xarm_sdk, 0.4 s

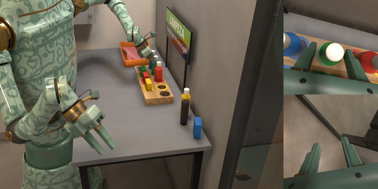R 512 -332 214, 64 0 -77, 77 -1 64, 41. L 397 477 106, 49 30 -82, 53 -85 0, 54. Base. Camera 824 -864 763, -30 80 -52, 94 35 0
right.set_servo_cartesian([511.6, -332.4, 214.1, 140.0, -0.1, 89.7])
right.set_gripper_position(318)
left.set_servo_cartesian([396.9, 477.0, 105.7, 179.9, -35.3, 31.8])
left.set_gripper_position(419)
base.move(0.0, 0.0, 0.0)

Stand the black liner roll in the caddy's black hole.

right.set_servo_cartesian([511.5, -332.7, 214.1, 140.0, -0.1, 89.7])
left.set_servo_cartesian([368.1, 460.0, 153.7, 179.6, -35.7, 31.5])
